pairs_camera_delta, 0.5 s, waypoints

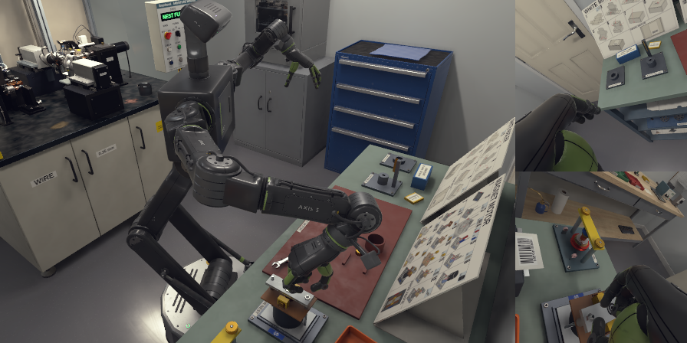R 106 262 789, 2 85 53, -99 8 -10, 6, tips 18 32 106, 18 62 108, 6 44 72, -10 41 63, -21 40 56. L 172 -338 1412, 1 85 53, -99 -7 13, 96, tips 15 12 123, 21 -106 124, 4 -106 125, -13 -107 122, -28 -104 102. Base. Camera 775, -1 -85 -53

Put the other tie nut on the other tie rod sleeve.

R: position x=+1 y=-9 z=-3 rotation rx=+0.1 ry=-1.4 rz=-0.7 grip=-1 thumb thumb_x=+0 thumb_y=+0 thumb_z=+0 index index_x=+0 index_y=+0 index_z=+0 middle middle_x=+0 middle_y=+0 middle_z=+2 ring ring_x=+0 ring_y=+0 ring_z=+1 little little_x=+0 little_y=+0 little_z=+2 | L: position x=+0 y=+0 z=+0 thumb thumb_x=+0 thumb_y=+0 thumb_z=+0 | base forward=+0 left=+0 turn_left=+0.0
